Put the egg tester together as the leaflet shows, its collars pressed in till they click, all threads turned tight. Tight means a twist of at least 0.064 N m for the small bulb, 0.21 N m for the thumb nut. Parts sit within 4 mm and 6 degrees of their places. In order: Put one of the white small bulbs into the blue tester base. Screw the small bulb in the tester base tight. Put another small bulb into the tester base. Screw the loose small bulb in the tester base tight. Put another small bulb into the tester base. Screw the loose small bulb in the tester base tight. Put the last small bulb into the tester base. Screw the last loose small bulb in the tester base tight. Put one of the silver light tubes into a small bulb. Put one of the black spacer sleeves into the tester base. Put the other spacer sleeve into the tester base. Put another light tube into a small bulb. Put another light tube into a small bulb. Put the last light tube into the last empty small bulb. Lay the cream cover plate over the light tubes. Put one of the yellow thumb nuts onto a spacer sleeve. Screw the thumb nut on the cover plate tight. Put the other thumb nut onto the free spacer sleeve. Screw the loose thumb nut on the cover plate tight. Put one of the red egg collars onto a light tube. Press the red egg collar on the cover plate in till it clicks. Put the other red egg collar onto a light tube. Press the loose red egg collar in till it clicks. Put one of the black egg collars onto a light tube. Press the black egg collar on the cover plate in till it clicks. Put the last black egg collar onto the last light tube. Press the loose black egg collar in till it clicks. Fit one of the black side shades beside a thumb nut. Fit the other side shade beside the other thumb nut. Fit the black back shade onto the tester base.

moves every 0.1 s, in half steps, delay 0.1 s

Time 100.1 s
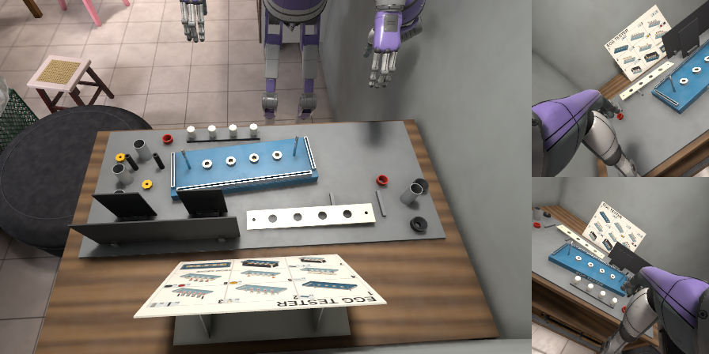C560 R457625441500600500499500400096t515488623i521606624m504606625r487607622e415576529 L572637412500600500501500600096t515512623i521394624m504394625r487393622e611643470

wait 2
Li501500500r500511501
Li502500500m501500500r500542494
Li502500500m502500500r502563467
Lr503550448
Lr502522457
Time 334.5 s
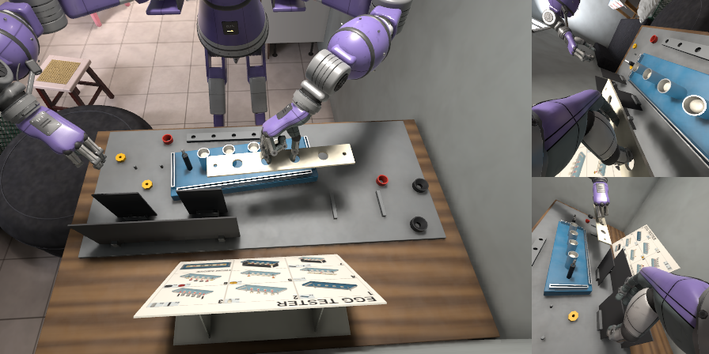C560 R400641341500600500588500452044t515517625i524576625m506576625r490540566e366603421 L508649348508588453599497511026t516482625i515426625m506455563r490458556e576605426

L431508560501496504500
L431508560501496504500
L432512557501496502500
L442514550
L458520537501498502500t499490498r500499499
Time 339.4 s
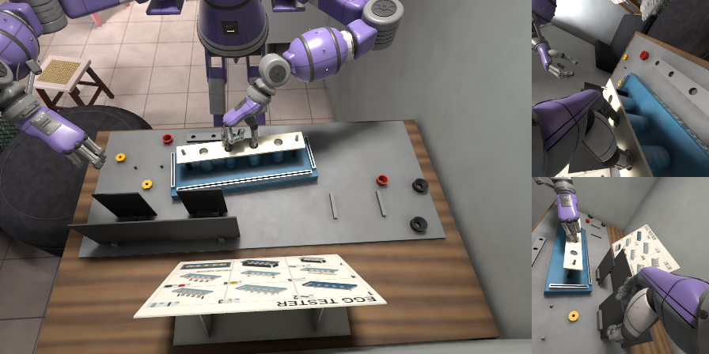C560 R400640341500600500588500452044t515517625i524576625m506576625r490540566e366603421 L484667369509588453598500517035t515487625i515419625m506457574r490460566e571611421

R489516534502498499500t501512498i499495500m500494499r500500498 L547452489508492504500e528468528
R482558549t500503500i500499500m500499500r500500499 L577462482512488504500e540470543
R477580558t501511498i500494499m500494499r500500498 L595472480515486505500
R478588562500498500500t499495501i500501500m500501501r500500501 L603476479515486507500
R479592563 L606480480515486507500
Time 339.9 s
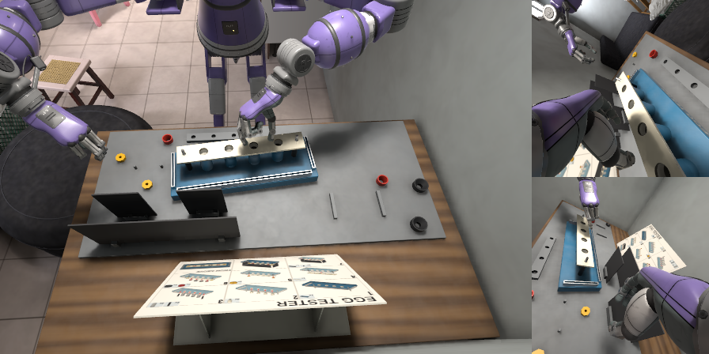C560 R397645349500600500588500453034t516524624i523573625m506573625r490540565e358606430 L496657367509591459597501523035t515487625i515419625m506457574r490460566e579604430

R477592564500498500500 L609476476515484507500
R476588562m500501500 L607478477517484506500
R479582557499498498500 L607478477517486506500e517496528
R482572549 L607478477517486506500
R486560542 L607478477515484507500
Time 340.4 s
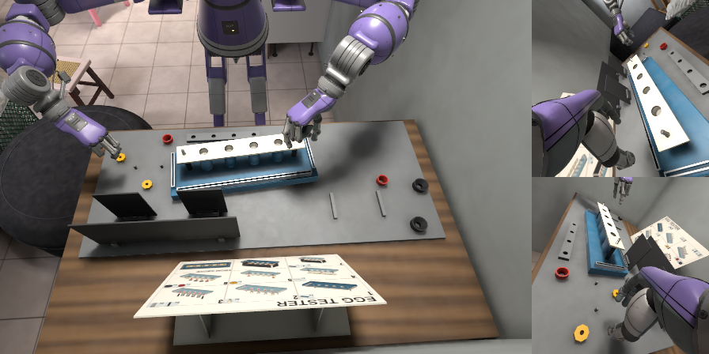C560 R391669366499600500589501454039t515520624i523574625m506574625r490540566e350613446 L524651361507596474593503537035t515487625i515419625m506457574r490460566e587605441

R488552532 L607478477515484505500
R492536520 L605478478517484504500
R496516508502498499500 L601480479517486504500e492490484
L593482480515488505500e487488483
L587482480512488504500
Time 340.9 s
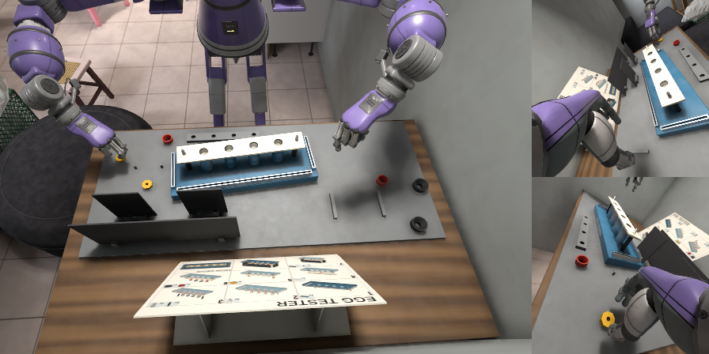C560 R388682375500600500589500455039t515520625i523574625m506574625r490540566e348615451 L555645356503599490586502550035t515487625i515419625m506457574r490460566e587604442

L571486484510490503500
L557490487510490503500
L538492492
L518496496
hold
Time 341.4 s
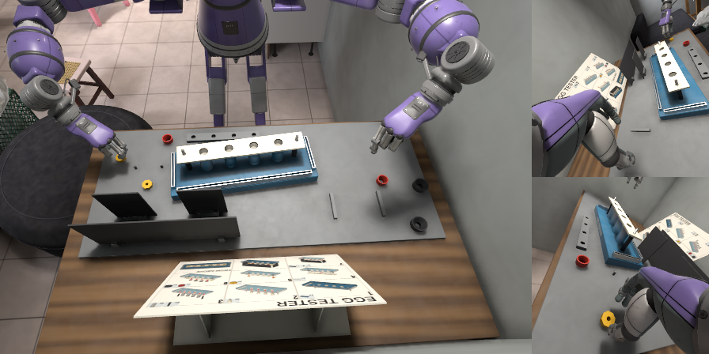C560 R388682375500600501590500456039t515520625i523574625m506574625r490540566e348615451 L572641352499600499582501558035t515487625i515419625m506457574r490460566e583603435

hold
hold
R502518499
R503536501
R501540502
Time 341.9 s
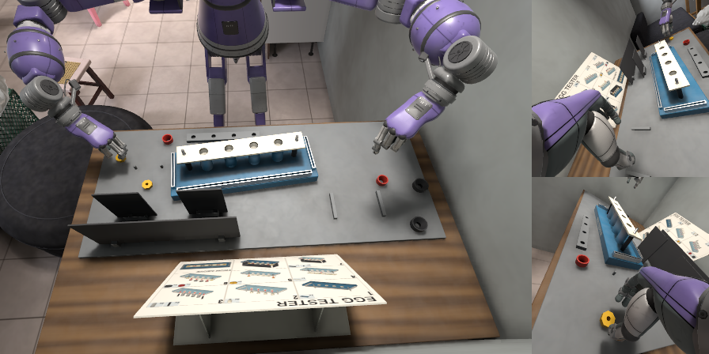C560 R388682374500600500590500456039t515520625i523574625m506574625r490540566e348615451 L573641352500600499582501558035t515487625i515419625m506457574r490460566e583603435

R500536500
R500528500
R500520500
hold
hold
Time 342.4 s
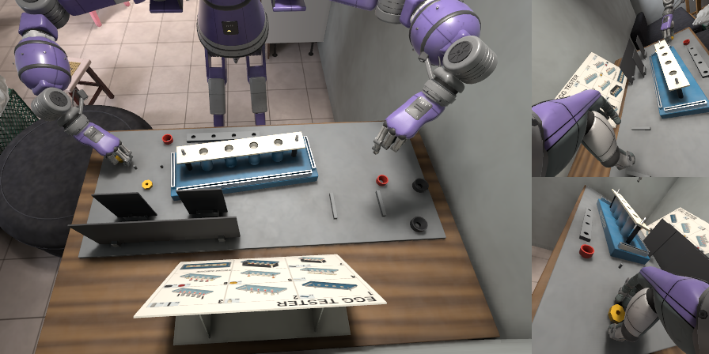C560 R388692374500600501590500456039t515520625i523574625m506574625r490540566e349618449 L573641352500600499582501558035t515487625i515419625m506457574r490460566e583603435

hold
Rt500506500i500496500m500495500
hold
Rt500506500i500496500m500495500
Rt500505500i500496500m500495500
Rt500504500i500496500m500495500
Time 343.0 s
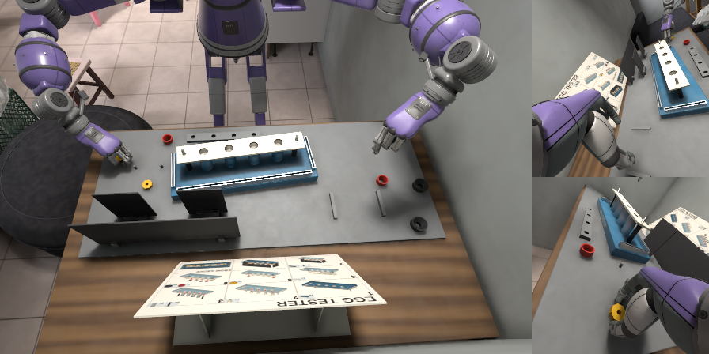C560 R388692375500600501590500456029t515525625i523570625m506569625r490540566e349618449 L573641352500600499582501558035t515487625i515419625m506457574r490460566e583603435

Rt500505500i500496500m500495500
Rt500501499i500501500m500499499
Rt501506499i500499500m500498499r500500499
Rt501506498r500500497
Ri500497499m500497499
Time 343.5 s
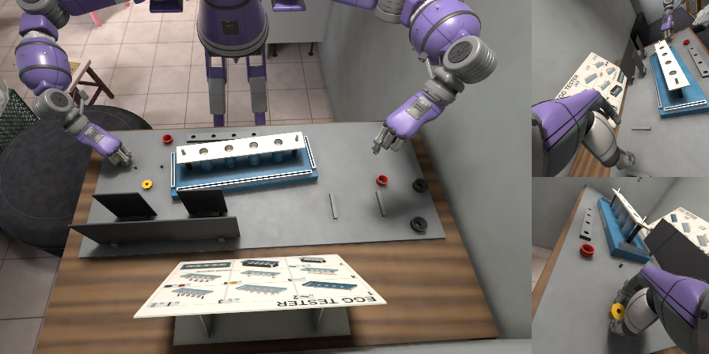C560 R388692375500600500590500456024t515528625i523568625m506565625r490540566e349618449 L573641352500600499582501558035t515487625i515419625m506457574r490460566e583603435

Rt500506499m500496499r500500497
Rt500505499r500500497
Rr500500497
R500488500r500501498
R503466501
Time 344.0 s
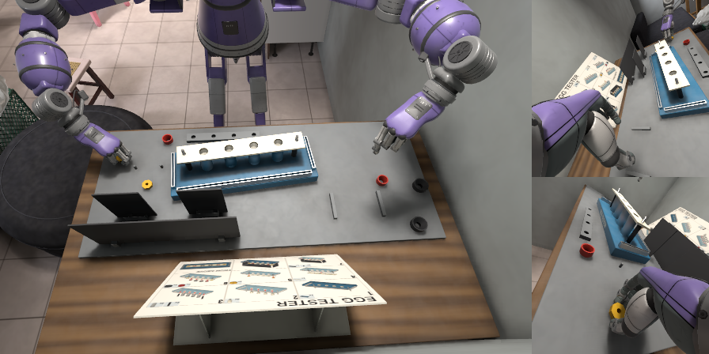C560 R388692375500600501590500456022t515529624i524567625m506565625r490540561e349618449 L573641352500600499582501558035t515487625i515419625m506457574r490460566e583603435

R518448496
R545442490e501482491
R569442485
R582440480
R589444480500500500500 L500500500
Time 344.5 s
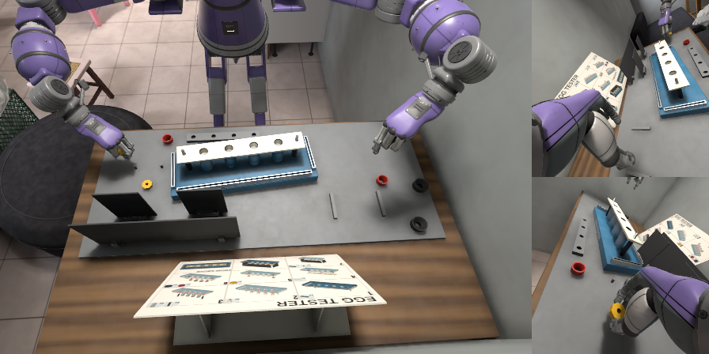C560 R397680373500600500590500456022t515529624i524567625m506565625r490541560e349614448 L573641352500600499582501558035t515487625i515419625m506457574r490460566e583603435

R589444480
R589444480
R592440478e527478447
R593442480
R591442481498500501500
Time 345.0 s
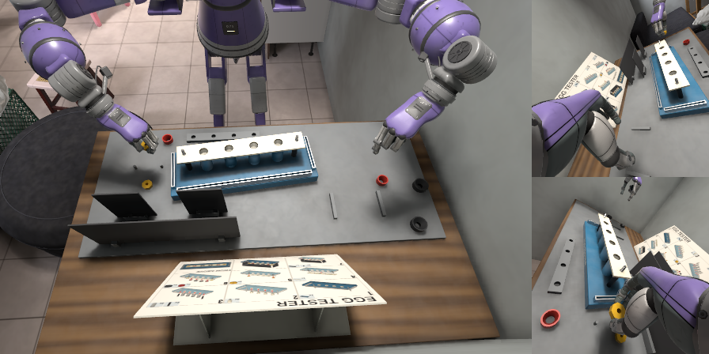C560 R420664367500600500590500456022t515529624i524567625m506565625r490541560e355611435 L573641352500600499582501558035t515487625i515419625m506457574r490460566e583603435

R587446480
R582448480
R565468486
R543494490e526486473
R522518496e514496486
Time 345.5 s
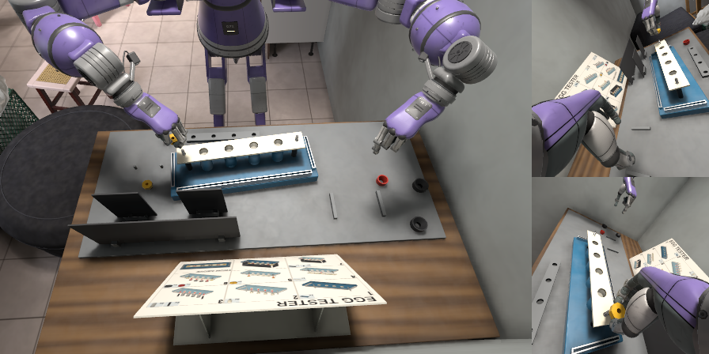C560 R442651362499600500590500456022t515529624i524567625m506565625r490541560e366606421 L573641352500600499582501558035t515487625i515419625m506457574r490460566e583603435

R507532497
R502532499
R500516500
hold
hold
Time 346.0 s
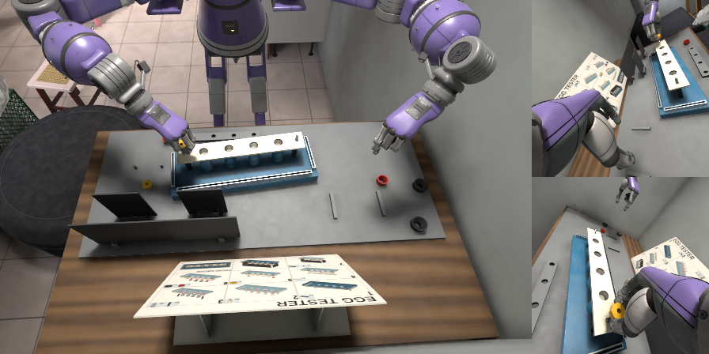C560 R445657362500600500590500456022t515529624i524567625m506565625r490541560e367607419 L573641352500600499582501558035t515487625i515419625m506457574r490460566e583603435

hold
R496506500
R491510499
R494512500
R498510501
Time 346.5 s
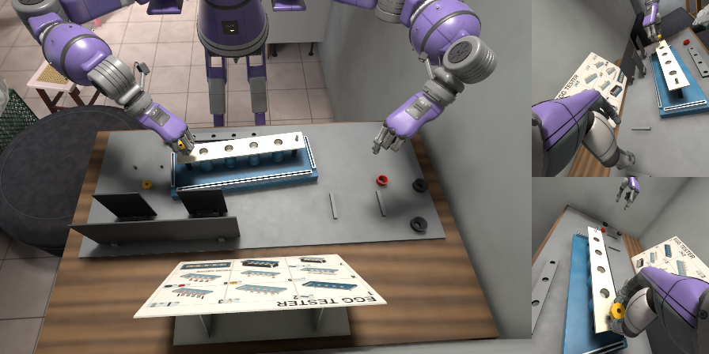C560 R444658362500600500590500456022t515529624i524567625m506565625r490541560e367607420 L573641352500600499582501558035t515487625i515419625m506457574r490460566e583603435

R500508500
R499508498
R500508500
R500508500
hold
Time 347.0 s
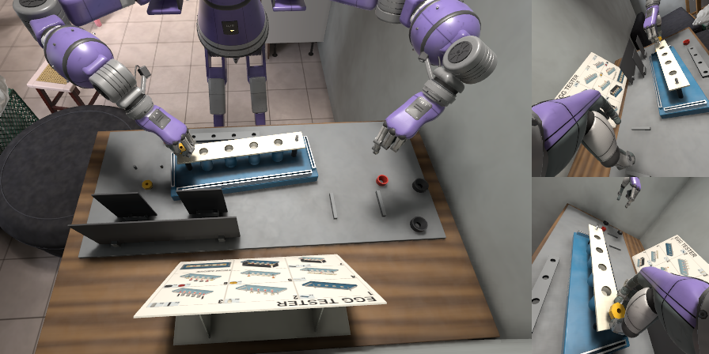C560 R444660362500600500590500456022t515529624i524567625m506565625r490541560e367608420 L573641352500600499582501558035t515487625i515419625m506457574r490460566e583603435

R500502500
hold
hold
R500506500t500508498i500497500m500496498r500501499
R500510500t501511497i499495499m500494498r499501498
R503512501t501512497r499501498
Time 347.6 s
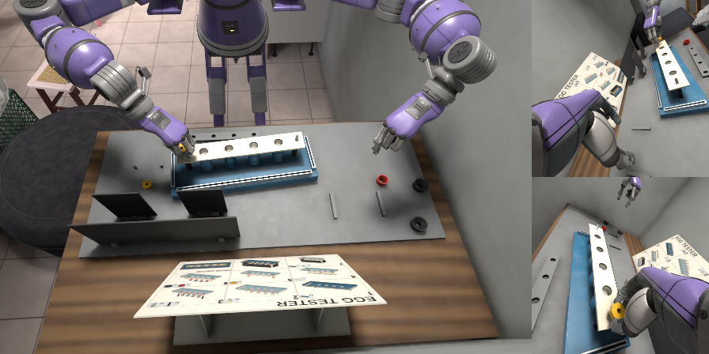C560 R444661362500600500590500456022t515529624i524567625m506565625r490542560e367609420 L573641352500600499582501558035t515487625i515419625m506457574r490460566e583603435

R503512501502506499500r500501498
R503508501502534499500r500501498
R501504502500566500500
R501504502500582500500
R501504502500586500500
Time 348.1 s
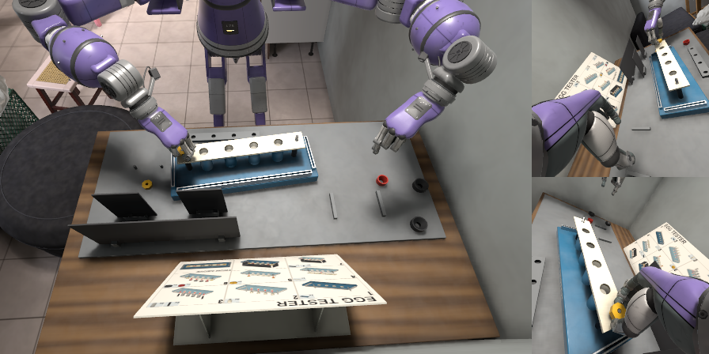C560 R445663362500600500576500435021t514529624i523566625m507564625r490543556e366608421 L573641352500600499582501558035t515487625i515419625m506457574r490460566e583603435

R503504501500588500500
R502504499500596500500
R502504499501602502500e558498449
R502504499499602503500t504512497
R502502499499602503500
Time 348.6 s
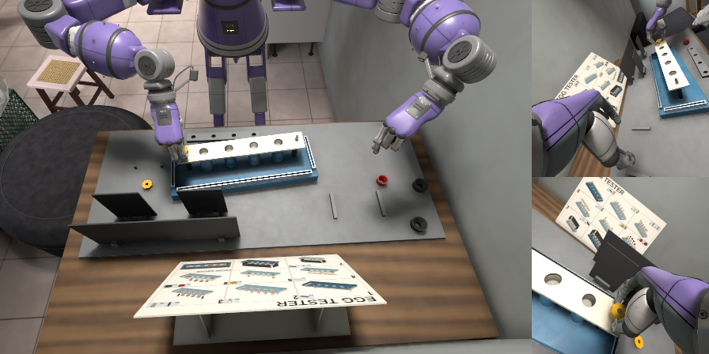C560 R445663362501600501503501400021t513529624i523566625m507564625r490543556e373608414 L573641352500600499582501558035t515487625i515419625m506457574r490460566e583603435

R501502497500604500500e586502449
R501504497500602500500e586484455
R502504499501600502500e589456463
R500502500501602504500e594438471 Le501496497
R499502498501602504500e593434480
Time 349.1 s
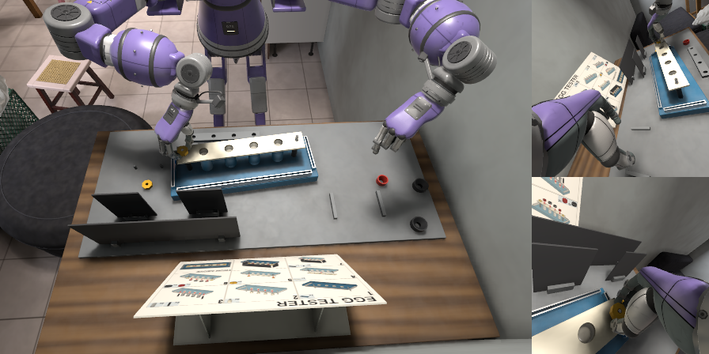C560 R445664362501600501421501438021t514529624i523566625m507564625r490543556e394604402 L573641352500600499582500558035t515487625i515419625m506457574r490460566e583603435

R499502498499594503500t502507499i500498500m500497499e584444490 Le500492500
R499502498499568503500t500501500i500499500m500499500e556466496
R499502496500522500500t500499500i500501500m500501500e524476502
R499502496500462500500t500499500i500502500m500502500
R497502499500416500500t501499500i500503500m500502500
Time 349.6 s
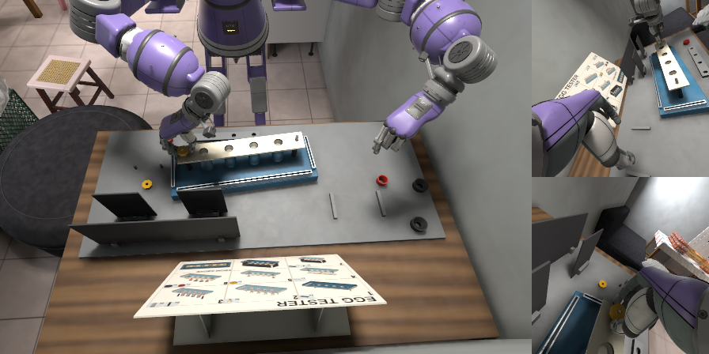C560 R445664362500600500400500498023t513527625i523567625m507565625r490543556e411592399 L573641352500600499582501558035t515487625i515419625m506457574r490460566e583602435

R498500501500398500500t500498500i500503500m500502500
R500498500500394500500t500497500i500503500m500503500
R500498500500396500500t499497499i500501500
R498500501499394498500t500499500i500499500e413492541
R498500501499394498500t500499500i500499500m500502500r500498504
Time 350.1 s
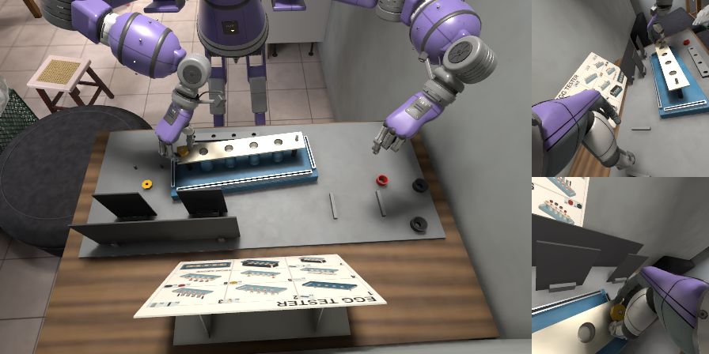C560 R445664362500600500431500428031t514524625i523571625m507569625r490543556e395588405 L573641352500600499582501558035t515487625i515419625m506457574r490460566e583602435

R501498502500396500500t501500500i500501500r500499505
R500498500500396500500r500499505e424512548
R497500499501402497500r500499505
R497500499501412497500r500499504e458502535
R497500499501420497500r500499504
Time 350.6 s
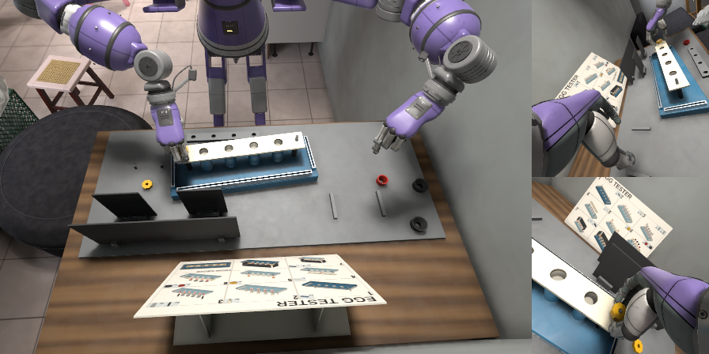C560 R445664362499600501528501404033t515523624i523571625m507571625r490541562e374589417 L573641352500600499582501558035t515487625i515419625m506457574r490460566e583602435

R499498498499428498500
R500498496499432498500e484530504
R501500497499434498500e482558498
R499500498499432498500e486578490
R498500501500422500500e502586482 Le500500500
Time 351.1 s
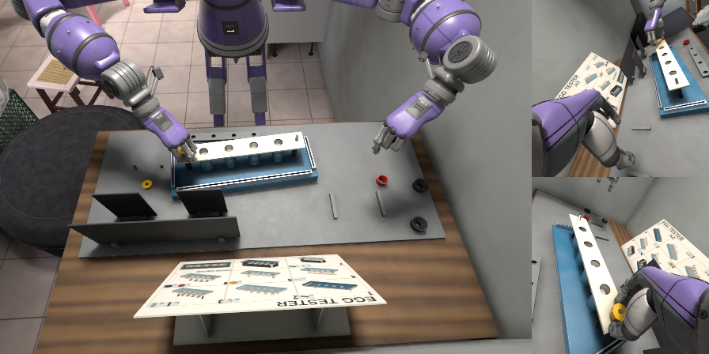C560 R445664362499600500582501442033t515523624i523571625m507571625r490540566e369595419 L573641352500600499582501558035t515487625i515419625m506457574r490460566e583602435

R498500501500412500500
R500500500502402499500
R502502499500396500500
R502502499500394500500
R502500499500394500500e592508444
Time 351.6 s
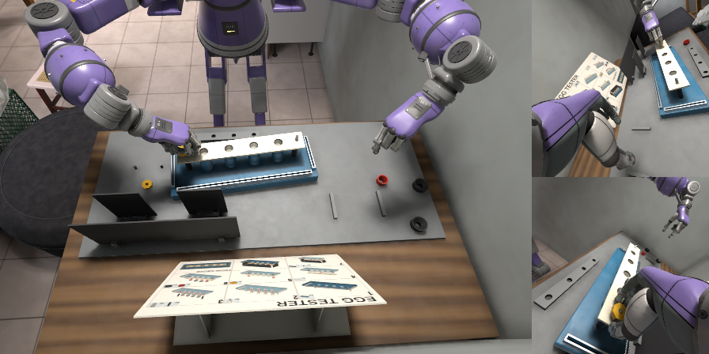C560 R445664362500600500598500521033t515523624i523571625m507571625r490540566e377611411 L573641352500600499582501558035t515487625i515419625m506457574r490460566e583602435

R502500499501394502500e604494446
R500500500499400503500t500502500i500499500m500497500
R500498500499420503500t500505500i500496500m500495500e576490474
R500498500500450504500m500495500
R499496498500476504500t500504500i500496500m500495500
